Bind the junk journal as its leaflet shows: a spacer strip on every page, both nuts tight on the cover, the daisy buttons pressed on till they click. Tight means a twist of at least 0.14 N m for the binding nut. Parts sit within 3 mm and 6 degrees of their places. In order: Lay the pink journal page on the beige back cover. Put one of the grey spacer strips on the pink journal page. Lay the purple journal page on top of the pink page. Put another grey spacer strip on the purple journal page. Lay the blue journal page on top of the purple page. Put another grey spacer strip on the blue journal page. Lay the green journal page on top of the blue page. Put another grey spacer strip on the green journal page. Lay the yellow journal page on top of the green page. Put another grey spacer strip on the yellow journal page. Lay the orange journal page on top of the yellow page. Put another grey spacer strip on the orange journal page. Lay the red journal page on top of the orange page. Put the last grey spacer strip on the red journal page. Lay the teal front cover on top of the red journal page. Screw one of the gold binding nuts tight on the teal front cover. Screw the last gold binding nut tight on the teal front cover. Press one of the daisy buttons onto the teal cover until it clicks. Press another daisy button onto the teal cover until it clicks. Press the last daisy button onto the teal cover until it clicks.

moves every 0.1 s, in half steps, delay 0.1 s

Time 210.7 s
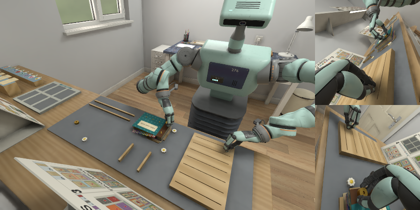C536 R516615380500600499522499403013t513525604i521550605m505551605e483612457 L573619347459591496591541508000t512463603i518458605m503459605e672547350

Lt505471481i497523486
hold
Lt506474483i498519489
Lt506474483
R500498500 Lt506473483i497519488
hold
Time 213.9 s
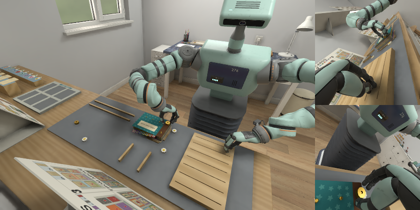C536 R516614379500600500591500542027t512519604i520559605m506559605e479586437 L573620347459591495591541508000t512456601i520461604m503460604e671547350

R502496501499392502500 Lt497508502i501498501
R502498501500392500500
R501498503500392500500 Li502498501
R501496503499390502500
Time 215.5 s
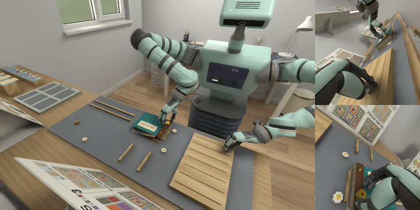C536 R516614379499600501419500442027t512519604i520559605m506559605e484538433 L573620347459591495591541508000t512458600i521460604m503460604e671547350

R497498501499394497500
R499498502499392497500
R499498504501392498500
R497500501499418497500
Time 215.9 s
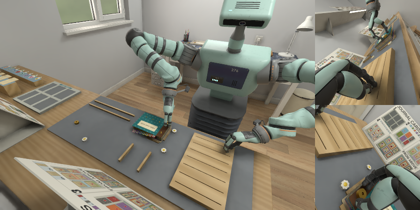C536 R516614380499600501489501401027t512519604i520559605m506559605e475542454 L573620347459591495591541508000t512458601i521460604m503460604e671547350

R497506497498462495500
R499510497
hold
hold
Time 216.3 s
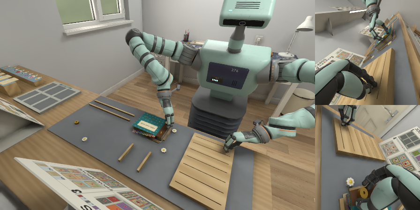C536 R516616380500600500516500401027t512519604i520559605m506559605e474543459 L573620347459591495591541508000t512458601i521460604m503460604e671547350

Rt501500500
hold
Rt500505500i500495500m500496500
hold
Ri500494500m500496500
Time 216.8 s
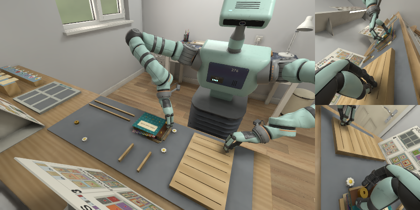C536 R516616380500600500516500401024t513521604i520557606m506558605e474543459 L573620347459591495591541508000t512458601i521460604m503460604e671547350

Rt500504500i500496500m500495500
Rt501503499i500498499m500499499
Rt501512497i499495498m499496498
Rt502520493i499492497m499493497
Rt502521492i499491497m499492497
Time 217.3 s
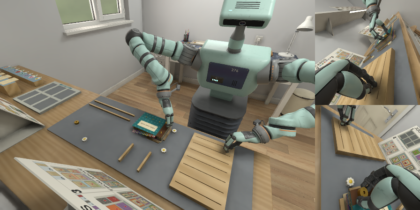C536 R516616380500600500516500401016t513524604i520552605m505553604e474543459 L573620347459591495591541508000t512458601i521460604m503460604e671547350

Rt502521492i499490496m500492497
Ri498490497
R500500500499524502500
R500500500499568502500
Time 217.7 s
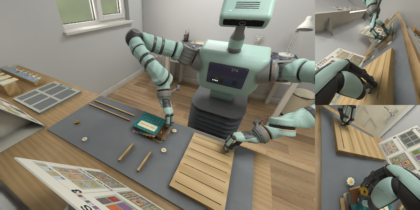C536 R516616380500600500516500401013t512526604i520551604m505551604e474543459 L573620347459591495591541508000t512458601i521460604m503460604e671547350

R501498498500600500500t502517494i499492497m500494498e514498435
R501498498498610499500t502515495
R501498498499610502500i499493498m500495498
R501498498499610502500t503515495i498494498
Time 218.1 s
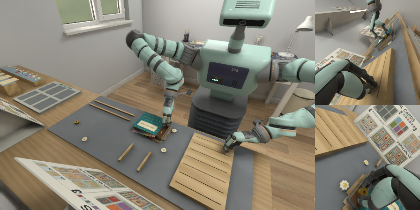C536 R516616380501600500453501412013t512525604i520551605m506551604e476543448 L573620347459591495591541508000t512458601i521460604m503460604e671547350

R500498500499610502500
R500498500501610503500
R500498500501610503500i499494498m499495498
R500498500499612502500t503517495
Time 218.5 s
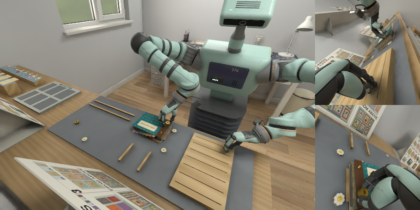C536 R516616380501600500403501475014t512525604i519551605m506551604e486542428 L573620347459591495591541508000t512458601i521460604m503460604e671547350

R500498500500612500500i499493498m499494498
R500498500500610500500
R500500500502610501500m500493497
R500498500500610500500
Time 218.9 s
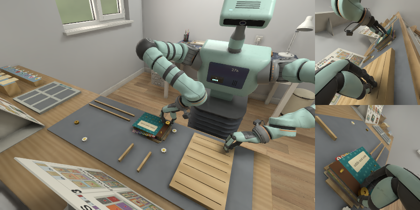C536 R516616380500600499411501546013t511526604i520551605m505552604e492546419 L573620347459591495591541508000t512458601i521460604m503460604e671547350

R500498500500610500500t504514495m500493497e485556499
R500500500500610500500t504513496i499493498m500493497 Lm499499502
R500500500500608500500t503512496
R500500500500610500500
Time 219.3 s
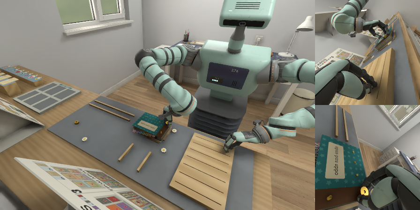C536 R516616379500600500484500599013t512527604i520552605m505553604e489557418 L573620347459591495591541508000t512458601i521460604m503460604e671547350

R500500500500610500500
R500500500498610499500e469600553 Lm500498501
R500500500498610499500 Li501499501
R499500502499612497500
